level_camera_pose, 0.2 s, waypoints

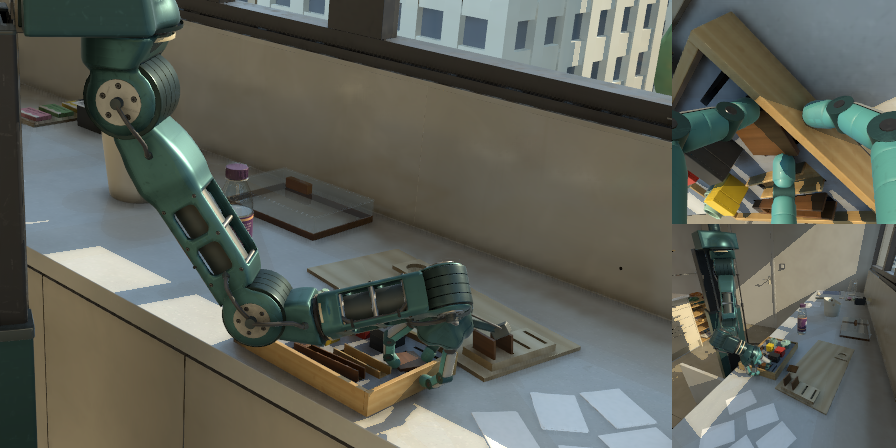R 179 753 1421, -20 91 37, -54 21 -81, 43, tips 0 -29 151, 21 12 150, -31 18 152. Base. Camera 1663, 2 35 94, 100 -7 0
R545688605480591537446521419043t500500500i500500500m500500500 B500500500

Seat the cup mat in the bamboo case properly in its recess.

R545689605480591537446521419028t500503500i499500500m506496499
